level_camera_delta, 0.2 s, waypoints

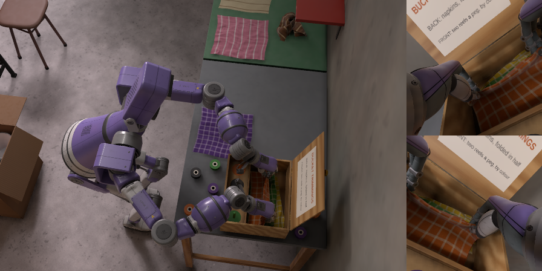R 240 1721 600, 15 99 -2, 98 -15 -13, 0, tips 16 42 123, 21 56 125, 5 55 124, -13 52 122. L 264 1721 773, 14 99 -2, -98 15 13, 0, tips 15 -36 126, 20 -49 125, 5 -48 124, -13 -48 122. Base. Camera 2583, -1 87 49, 100 1 0

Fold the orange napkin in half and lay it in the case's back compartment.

R511510498500500496500t500506498i500494498m500499500r500500500 L512511499500500496500t502483494i499508497m500501500r500500500 B500500500
